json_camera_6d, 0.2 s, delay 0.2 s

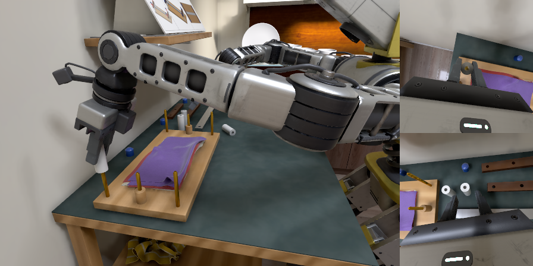R -26 -107 917, -62 70 34, 6 -40 92, 41. L -200 40 480, -39 81 45, 23 -38 89, 22. Base. Camera 342, -3 -92 -39
{"right": {"position": [-0.026, -0.107, 0.917], "rotation": [-0.782, -0.589, -0.206, 0.057, -0.397, 0.916], "gripper": 0.041}, "left": {"position": [-0.200, 0.040, 0.480], "rotation": [-0.893, -0.449, 0.037, 0.230, -0.384, 0.894], "gripper": 0.022}, "base": [0.000, 0.000, 0.000]}

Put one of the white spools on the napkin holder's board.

{"right": {"position": [-0.026, -0.107, 0.917], "rotation": [-0.782, -0.589, -0.206, 0.057, -0.397, 0.916], "gripper": 0.041}, "left": {"position": [-0.200, 0.050, 0.484], "rotation": [-0.893, -0.449, 0.036, 0.230, -0.385, 0.894], "gripper": 0.000}, "base": [0.000, 0.000, 0.000]}
